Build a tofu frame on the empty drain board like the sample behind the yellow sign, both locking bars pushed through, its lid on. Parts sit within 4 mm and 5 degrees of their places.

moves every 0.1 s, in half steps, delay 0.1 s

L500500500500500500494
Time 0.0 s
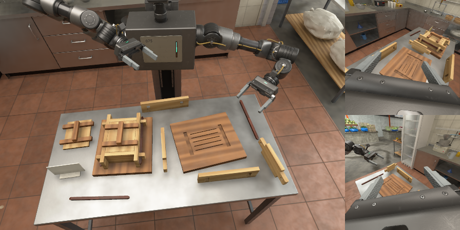C553 R474649423578524442448472419110e362608477 L581697407430538440438507578110e640701503

L505506494502496500500
L512514483504488498486
L521526470508478499500
L528534461510470499490
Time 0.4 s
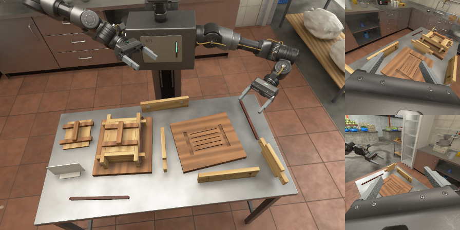C553 R474649423578524442448472419110e362608477 L584700404434541436432505573096e640701502

L535540455512464499500
L537542452512462497491
L537544452512462497500
L537544452512462497490
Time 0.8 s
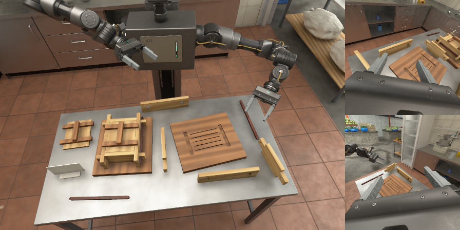C553 R474649423577524442448472419110e362608477 L592710393455548425414500552071e640699501

L539544452512462497500
L539544452512462497491
L539544454512460497500
L539544454512460497490
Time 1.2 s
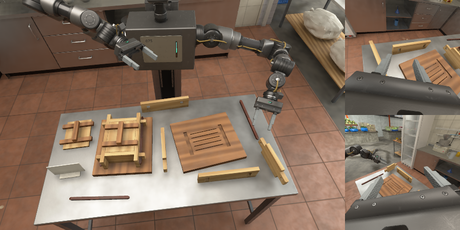C553 R474649423577524441448472419110e362608477 L599718385473555421405498530058e640697495

L539544454512460497500
L537544454512462497500
L537544456514462498500
L535544455514462498500
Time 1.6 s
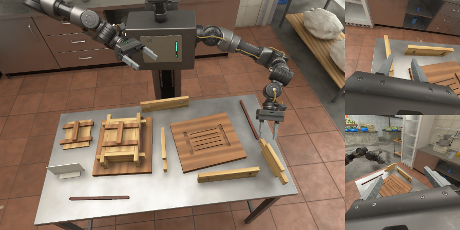C553 R474649423577524441448472419110e362608477 L607727376495562422400497504048e635705482

L535542457512462497500
L534542459512464497497
L529532469510470499497
L520524478508478499497
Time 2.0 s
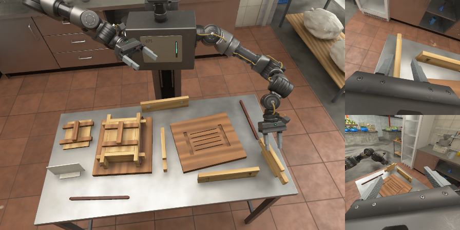C553 R474649423577524441448472419110e362608477 L614735367515569429402499478045e628709470

L511514487504486498500
hold
hold
L500500500
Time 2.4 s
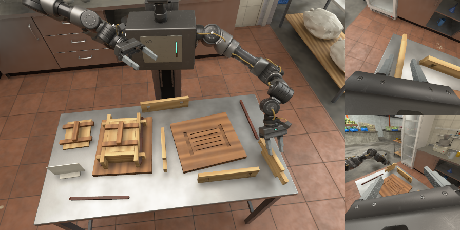C553 R474649423578524442448472419110e362608477 L615737366518570431403500474045e626709467

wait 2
L500502500
L500512496
L503526490
L505538487
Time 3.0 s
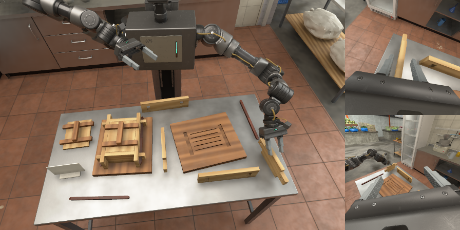C553 R474649424578524442448472419110e362608477 L615739365518570431403500474045e626711467

L506540485
L505536487
L503526490
L502514496
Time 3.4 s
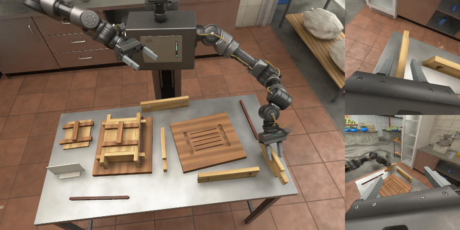C553 R474649423578524442448472419110e362608477 L616746362518570431403500474045e625714468

hold
hold
L500500500500498500460
L500500500500498500460
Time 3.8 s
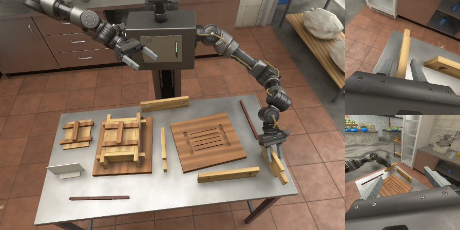C553 R474649423578524442448472419110e362608477 L617747362519570431403500474045e625714468

L498500500500500500460
L498498500500500500465
hold
hold
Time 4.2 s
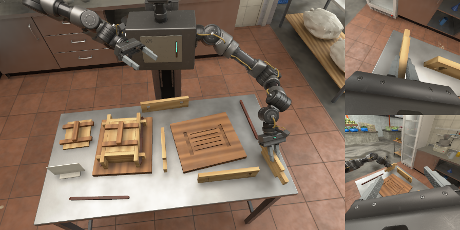C553 R474649423578524442448472419110e362608477 L616747362519570431404500473018e625714468

hold
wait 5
L498478502
L498460502
L500454500
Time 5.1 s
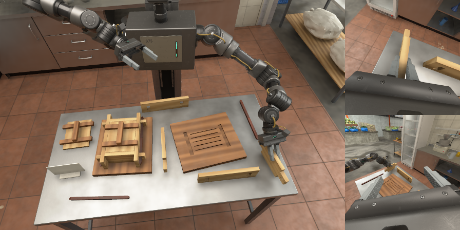C553 R474649423578524442448472419110e362608477 L616742362519570431404500473018e625713467

L500462500
L500476500
hold
hold
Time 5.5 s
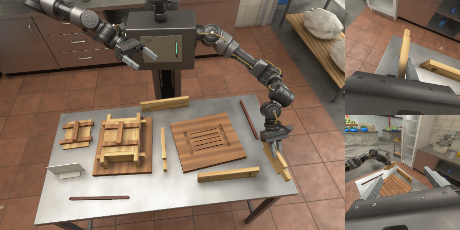C553 R474649423578524442448472419110e362608477 L616738362519570431404500473018e625710465

hold
hold
B499500501
B491500510
B476499525
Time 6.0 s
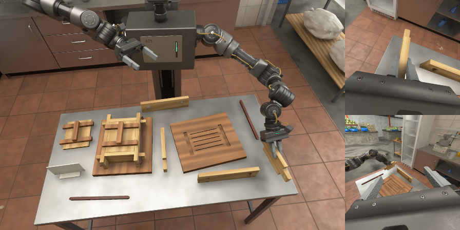C553 R474649424578524442449472419110e363608478 L617739364520570431404500473018e625710467

L503496506 B460499542
R504494517 L506492515 B450498552
B448498554
B454498548
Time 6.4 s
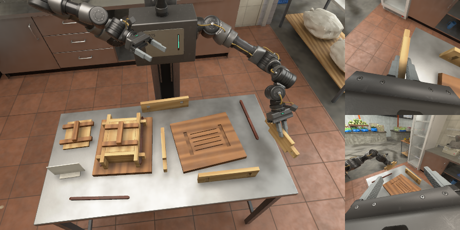C553 R490649447586524455461471412110e370608480 L640738409530569434409499459018e631710506

B467499534
L497502490 B484500516
R497504488 L497502488
L497504490
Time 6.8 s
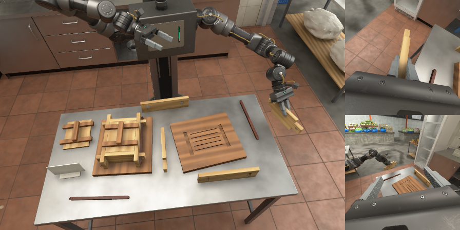C553 R493649453588524458465472411110e373608482 L645738422533569436411500454018e632710523

hold
hold
R499496508
hold
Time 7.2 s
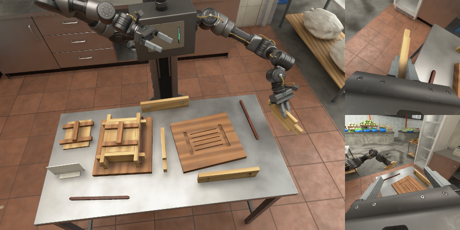C553 R492649452588524458465472411110e372608482 L644738421533570436411500454018e632710523

hold
L475498493500502500500
L449494489500504502500
L416490479502506502500e490490461
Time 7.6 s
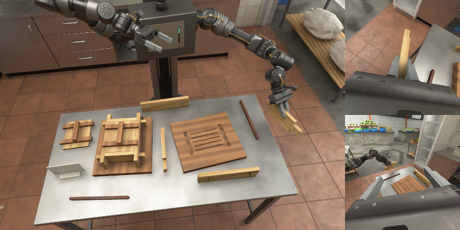C553 R493649452588524458465472411110e372608482 L640738420531570435410499456018e631711521

L396490473502508502500e491470451
L385488470502510504500e490460445
L378490471502512504500e486458440
L380488471502510504500e481454434
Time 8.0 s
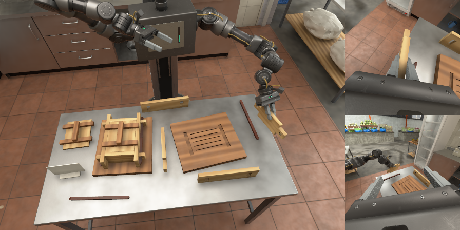C553 R492649452588524458465472411110e372608482 L614736413525571434407498462018e629704510

L380490471502510504500e473450429
L382488471504510504500e471446429
L380490471504510504500e462444426
L380488471502510504500e455442427
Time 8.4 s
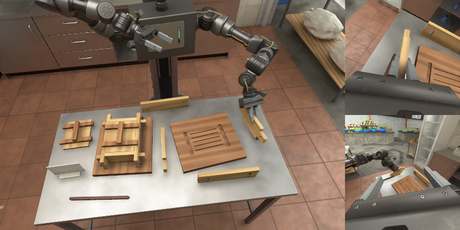C553 R492649452588524458465472411110e372608482 L590734407519573434405495468018e623694495

L380490471502510504500e453440429
L386490474502510504500e445434434
L394494475502510504500e448438440
L427510484e462456460
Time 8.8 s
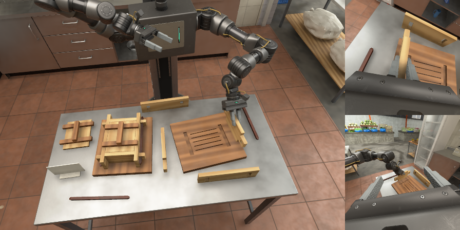C553 R492649452588524458465472411110e372608482 L570733402513573433404493474018e612681482

L464526494e482482480
L490520499e495494493
hold
L500502500
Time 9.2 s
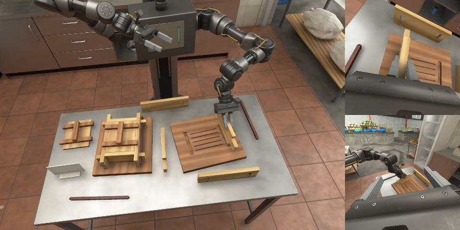C553 R493649452588524458465472411110e372608482 L566737401512574434403493475018e609679479

hold
hold
hold
hold
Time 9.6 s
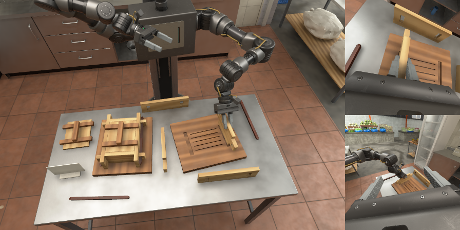C553 R492649452588524458465472411110e372608482 L566737401512574434403493475018e609679479

L502500502
hold
hold
hold
L500506502500502500500
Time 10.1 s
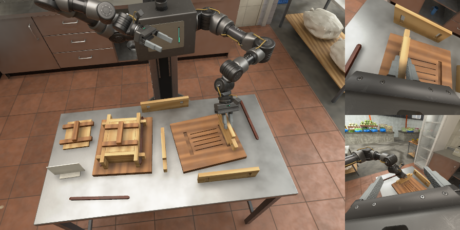C553 R492649452588524458465472411110e372608482 L566737401512574434403493475018e609679479

L500512502
L500516502
L500514500
L500510500
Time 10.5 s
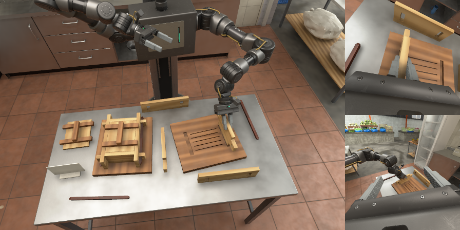C553 R492649452588524458465472411110e372608482 L566740401511574433403493476018e610681480

L500508500
L502506500
L502504498500500498500
L502504498498500496500
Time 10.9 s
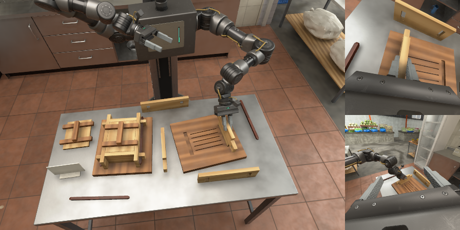C553 R492649452588524458465472411110e372608482 L566741401512574433403493476018e610682480

L498504498499500494500
L498504500497500494500
L496506502497500492500
L496506502495500493500
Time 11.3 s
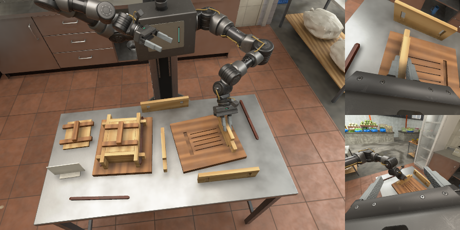C553 R492649452588524458465472411110e372608482 L565742401515572432403497476018e608682479

L496508502497500494500
L498506502496500496500
L498506502
hold
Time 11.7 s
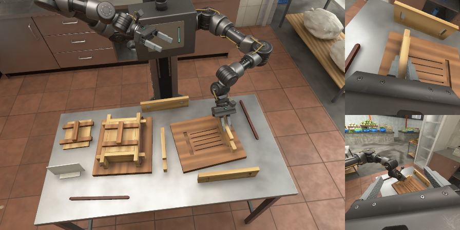C553 R492649452588524458465472411110e372608482 L565743402517570430403500476018e607683478

hold
R504514480502506502489e512504481 L500502500500500500523
R509532457506512503469e528508461 L500500502
R516552429510520505500e549504451 L499484506
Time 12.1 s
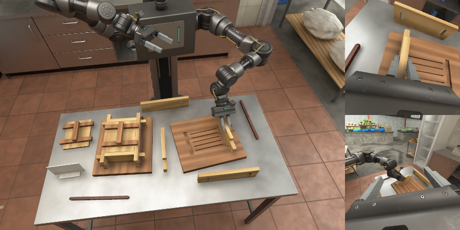C553 R493652448586525455462473411104e375609478 L565743402517570430403500476035e607684478

R517564413511526507469e566498451 L499464510500502500500e500458498
R518572405511528507500e580494450 L494440519500506500500e506426503
R516572405511530507500e585494453 L493426531502512500503e514410516
R512576407511532507500e589500453 L490424539502522500500e531426533
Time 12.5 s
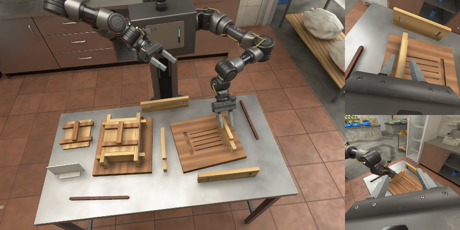C553 R497666429575534443447478418073e390608468 L564733406514570430402500480044e609671479

R508582410513534507500e584518447 L489430543502530500500
R499588417515536508500e582522450 L491440543502532500500
R490590428517538506480e583520459 L492446539502528500500
R476590441518538504500e575526460 L493458529502522500500
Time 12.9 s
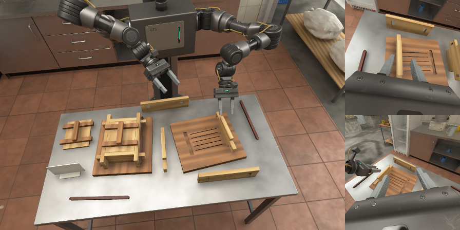C553 R496685411556545430428484433073e406613458 L562719415499570429400500502044e617663488

R469592454518538504476e570530463 L494468521502516500503
R464594460518538502500e562540462 L495484512502510500500
R464592462518538502500e560546462
R468594458518538500500e555554458
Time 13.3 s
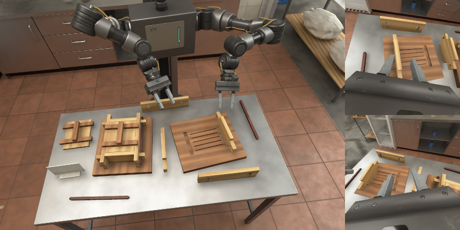C553 R490701404539553425415490449049e418621450 L561716417494571430400500508047e619662492

R473596453518538500500e545572451
R478598445516538498500e539582452
R482600440516538498497e540580460
R488596438517536496500e540578466
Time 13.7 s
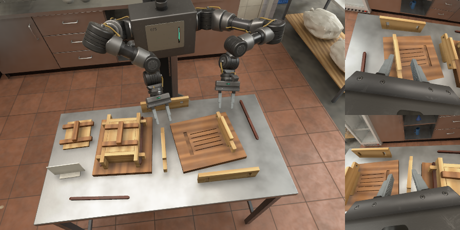C553 R485724391517563425403496475046e426636441 L561716417494571430400500508047e620662492

R492588441515532496500e524586466
R493568455510524497500e513576473
R493548469508518497500 L500500500
R498522484
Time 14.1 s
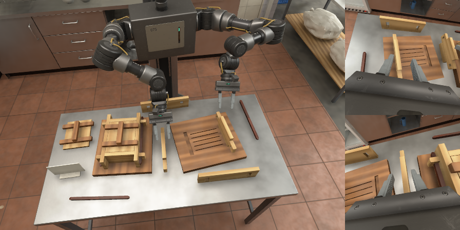C553 R484737383507569428400500491046e430650435 L561716417494571430400500508047e620662492

hold
hold
hold
hold
hold
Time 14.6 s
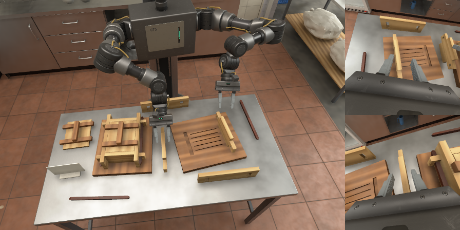C553 R484737383507569428400500491046e430651435 L561716417494571430400500508047e620662492

R500512496
R501526490
R501538486
R500540484
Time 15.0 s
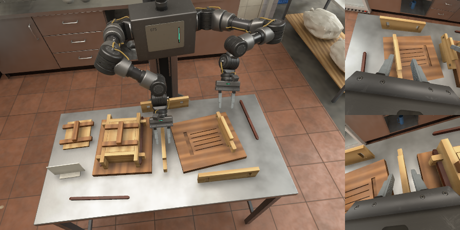C553 R485742381507569428400500491046e431655434 L561716417494571430400500508047e620662492

R501536488
R501526490e501528494
R500514496e498518496
Re498508498
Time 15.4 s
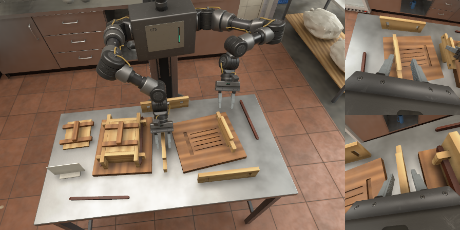C553 R485747379507569428400500491046e431660433 L561716417494571430400500508047e620662492

R500498500500500500500
R500500500500500500460
R500498500500500500460
R500500500500500500460
R500500500500500500463
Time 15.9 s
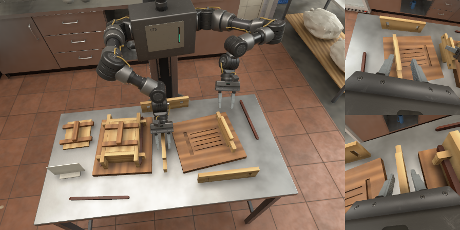C553 R485747379507569428400500491029e431660433 L561716417494571430400500508047e620662492

hold
R500500502
hold
hold
hold
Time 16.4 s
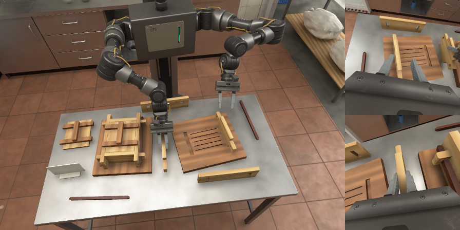C553 R485747379507569428400500491017e431660433 L561716417494571430400500508047e620662492

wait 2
R504478500
R514458503500498502500
R547448513502494504500
R578456526503490506500
R601462533503488506500
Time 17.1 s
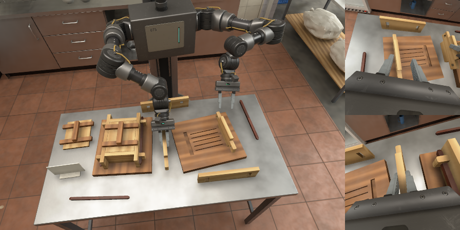C553 R490740381508570429401499488017e437655435 L561716417494571430400500508047e620662492

R607468534503486506500
R603474533503486506500
R593478530503488506500
R562500521502492504500e556502520
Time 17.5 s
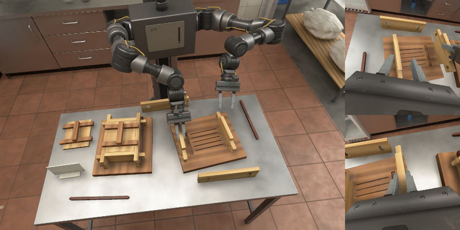C553 R511734387511572431402494479017e453654440 L561716417494571430400500508047e620662492

R533518512502494502500
R510520503
hold
hold
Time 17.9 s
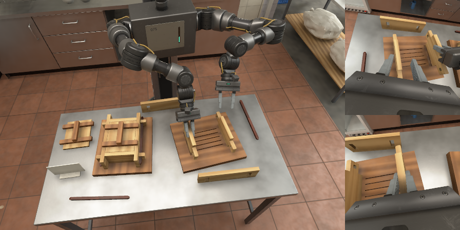C553 R518736389512573433403493475017e457655441 L561716417494571430400500508047e620662492

hold
hold
R500500500
hold
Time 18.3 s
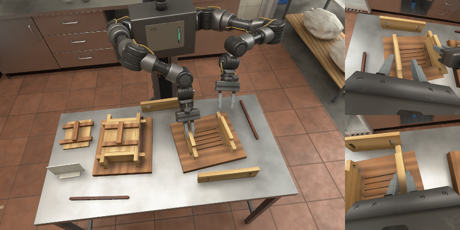C553 R518736389512573433403493475017e457655441 L561716417494571430400500508047e620662492

R500506502
R500512502
R500516502
R500514500
